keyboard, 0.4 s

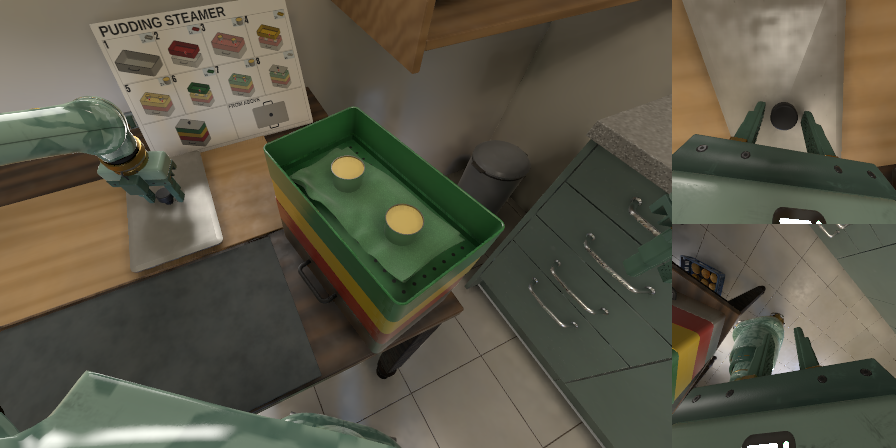R 378 322 162, 0 100 -1, 98 0 -22, 28. L -366 493 418, -1 99 16, 100 0 4, 51. Base. Head 12 55. Camera 1308, 0 82 57, 100 0 0

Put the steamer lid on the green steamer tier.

L> x22
